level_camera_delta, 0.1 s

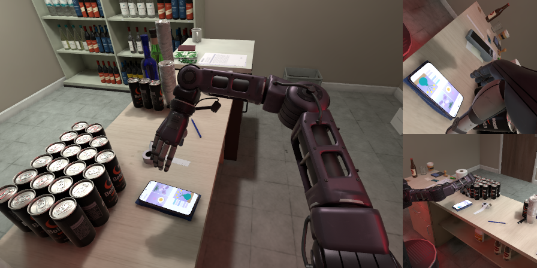R -83 395 409, -20 98 5, -33 -2 -94, 81, tips 13 -11 103, 17 89 104, 3 90 105, -11 90 102, -23 88 86. Camera 536, -1 62 78, 100 2 0

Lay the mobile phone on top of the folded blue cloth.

done
